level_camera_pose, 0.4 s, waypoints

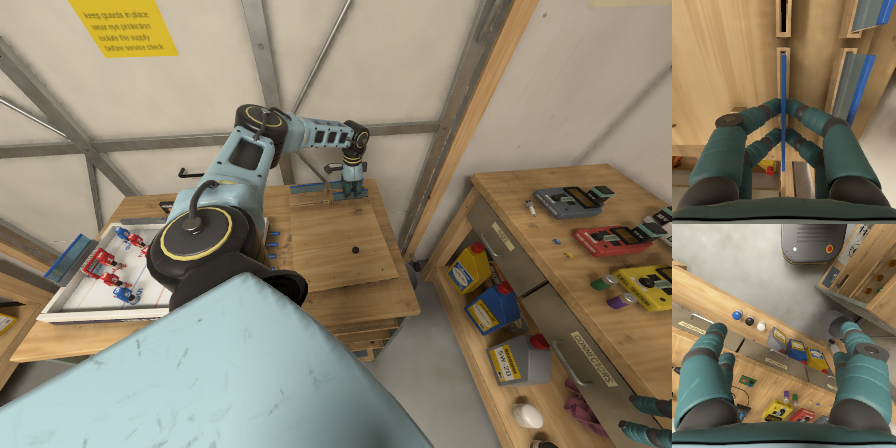R 365 314 -58, 0 100 0, -60 0 80, 112, tips 19 -66 131, 19 66 131, -19 66 131, -19 -66 131. L 52 549 606, 0 100 0, -17 0 99, 0, tips 19 6 130, 19 -7 131, -19 -7 130, -19 6 130. Base. Head 53 50. Camera 604, 0 77 64, 100 0 0
R591579235500600500440500580112t500500500i500500500m500500500r500500500 L513637401500600500483500599000t500500500i500500500m500500500r500500500 B500500500 E500500

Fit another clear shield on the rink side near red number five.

L507625400500600500484500599000t500476485i500536473m500534475r500467475 E499500
